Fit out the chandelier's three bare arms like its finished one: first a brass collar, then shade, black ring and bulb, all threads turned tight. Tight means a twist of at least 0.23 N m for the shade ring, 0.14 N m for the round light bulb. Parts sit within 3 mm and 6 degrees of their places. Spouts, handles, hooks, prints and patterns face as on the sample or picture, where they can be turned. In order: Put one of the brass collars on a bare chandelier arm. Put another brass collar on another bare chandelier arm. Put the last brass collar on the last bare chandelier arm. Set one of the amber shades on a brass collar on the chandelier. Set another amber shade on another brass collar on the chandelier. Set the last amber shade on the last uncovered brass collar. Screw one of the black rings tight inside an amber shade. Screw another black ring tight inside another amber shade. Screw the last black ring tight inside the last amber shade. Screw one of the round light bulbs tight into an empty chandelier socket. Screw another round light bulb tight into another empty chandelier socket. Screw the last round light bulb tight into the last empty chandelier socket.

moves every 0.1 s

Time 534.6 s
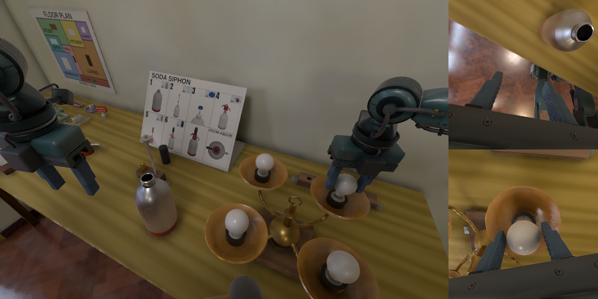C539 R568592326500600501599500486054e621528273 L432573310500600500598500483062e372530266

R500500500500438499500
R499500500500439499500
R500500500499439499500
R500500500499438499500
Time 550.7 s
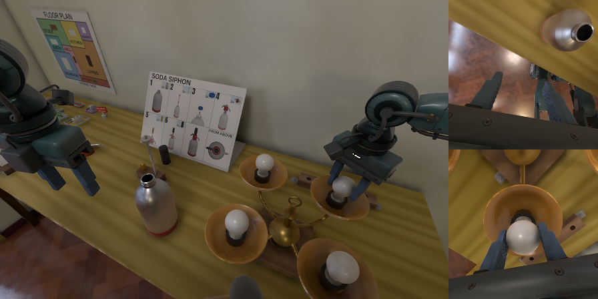C539 R568594326500600499456501590045e621532273 L432573310500600501598500483062e372530266

R500500501501558501500
R500500501502558501500
R500500501502558501500e501498498
R500500501501558501500
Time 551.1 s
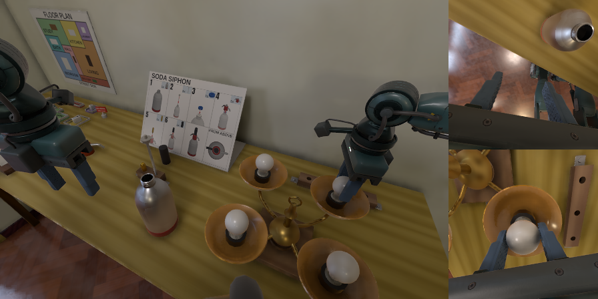C539 R568594326500600499537501593045e621530273 L432573310500600500598500483062e372530266

R500500501501558501500
R500500501501558501500e500497499
R500500501501558500500
R500500501501558500500
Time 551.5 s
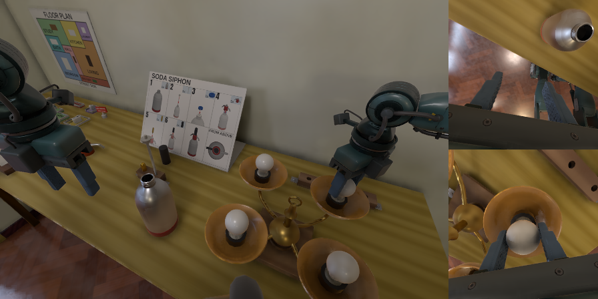C539 R568594326500600500594500533045e621529273 L432573310500600501598500483062e372530266

R500500501501557501500
R500500501501557501500e499496500
R500500501500558501500
R500500501500559501500
